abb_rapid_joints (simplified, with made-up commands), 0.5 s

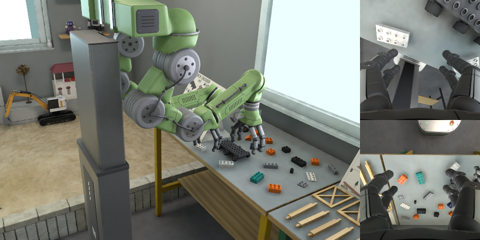R joints -1 -41 89 69 108 161 17, 405 -191 198, -1 0 -100, -4 100 0, 101, tips 18 -59 147, 18 58 147, -18 58 147, -18 -58 147. L joints -14 -20 52 71 132 138 -101, 413 94 57, -10 -5 -99, 44 -90 0, 85, tips 18 51 147, 18 -51 147, -18 -51 147, -18 51 147. Torso joints 769. Base. Camera -396 -1061 798, 45 80 -40, 87 -49 2
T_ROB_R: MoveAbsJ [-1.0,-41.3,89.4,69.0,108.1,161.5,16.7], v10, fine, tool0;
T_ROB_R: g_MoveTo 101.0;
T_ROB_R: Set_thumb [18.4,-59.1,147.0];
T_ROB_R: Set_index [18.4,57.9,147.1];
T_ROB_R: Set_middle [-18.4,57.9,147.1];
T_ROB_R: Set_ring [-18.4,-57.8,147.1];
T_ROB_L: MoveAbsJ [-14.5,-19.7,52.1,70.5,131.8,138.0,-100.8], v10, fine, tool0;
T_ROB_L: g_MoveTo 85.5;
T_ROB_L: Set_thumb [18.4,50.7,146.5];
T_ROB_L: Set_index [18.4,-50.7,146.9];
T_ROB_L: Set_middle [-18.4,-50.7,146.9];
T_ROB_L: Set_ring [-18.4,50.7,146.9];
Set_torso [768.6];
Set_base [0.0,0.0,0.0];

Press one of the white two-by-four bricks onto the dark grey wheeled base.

T_ROB_R: MoveAbsJ [9.5,-23.2,65.4,64.9,128.6,136.7,20.1], v300, fine, tool0;
T_ROB_R: g_MoveTo 73.7;
T_ROB_R: Set_thumb [18.4,-50.7,147.5];
T_ROB_R: Set_index [18.4,43.4,147.1];
T_ROB_R: Set_middle [-18.4,43.4,147.1];
T_ROB_R: Set_ring [-18.4,-43.4,147.1];
T_ROB_L: MoveAbsJ [-32.1,-6.6,41.4,67.8,135.5,128.8,-55.5], v300, fine, tool0;
T_ROB_L: g_MoveTo 86.3;
T_ROB_L: Set_thumb [18.4,50.8,146.5];
T_ROB_L: Set_index [18.4,-51.0,146.9];
T_ROB_L: Set_middle [-18.4,-51.0,146.9];
T_ROB_L: Set_ring [-18.4,51.0,146.9];
